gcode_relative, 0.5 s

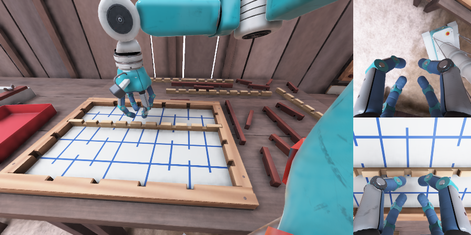R 440 -194 62, 1 0 -100, 100 -2 1, 31, tips 0 -22 123, 22 0 123, 0 22 123, -22 0 123. L 389 303 226, -1 0 -100, 41 -91 0, 31, tips 0 22 123, 22 0 123, 0 -22 123, -22 0 123. Base. Head -43 38. Camera 140 -59 279, 58 -54 -61, -68 -73 0

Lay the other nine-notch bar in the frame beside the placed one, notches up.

T1 G91 G1 X-7.8 Y-121.7 Z3.6 A0.0 B0.0 C0.0 S31.2
T2 G91 G1 X0.0 Y0.0 Z0.0 A0.0 B0.0 C0.0 S31.3
